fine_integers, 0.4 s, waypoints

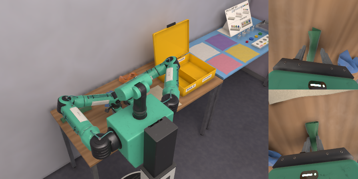R 464 -228 26, -8 -1 -100, -100 -1 8, 20. L 460 -94 42, 9 -1 -100, 100 0 9, 54. Base. Camera -689 591 1519, 59 -44 -67, -61 -79 -1
46440,-22816,2610,21864,-21672,-833,2030,46045,-9428,4168,21672,21703,824,5368,0,0,0

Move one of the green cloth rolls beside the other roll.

46419,-22799,2411,22265,-22075,39,0,46281,-9424,2367,22094,22136,-35,4968,16,9,3
